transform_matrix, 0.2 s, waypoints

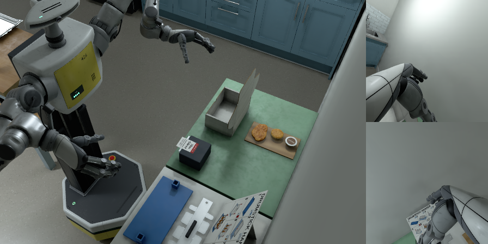R 550 -304 593, 46 74 -50, 84 -53 -2, 104, tips 9 -10 133, 25 112 135, 7 113 135, -11 113 131. L 523 290 505, 85 -40 -34, -42 -91 -1, 104, tips 9 10 133, 25 -112 135, 7 -113 135, -11 -113 131. Base. Camera 1038 -679 1449, -33 53 -78, 86 51 -1
right matrix: 0.281 0.845 0.455 0.550 0.412 -0.535 0.738 -0.304 0.867 -0.020 -0.499 0.593; gripper: 0.104; thumb: 0.009 -0.010 0.133; index: 0.025 0.112 0.135; middle: 0.007 0.113 0.135; ring: -0.011 0.113 0.131
left matrix: 0.304 -0.425 0.853 0.523 -0.154 -0.905 -0.396 0.290 0.940 -0.011 -0.341 0.505; gripper: 0.104; thumb: 0.009 0.010 0.133; index: 0.025 -0.112 0.135; middle: 0.007 -0.113 0.135; ring: -0.011 -0.113 0.131
base: 0.000 0.000 0.000

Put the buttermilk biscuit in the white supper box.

right matrix: 0.280 0.845 0.455 0.550 0.411 -0.534 0.739 -0.306 0.868 -0.020 -0.497 0.593
left matrix: 0.303 -0.424 0.853 0.523 -0.156 -0.906 -0.395 0.288 0.940 -0.013 -0.341 0.506
base: 0.000 0.003 -0.006
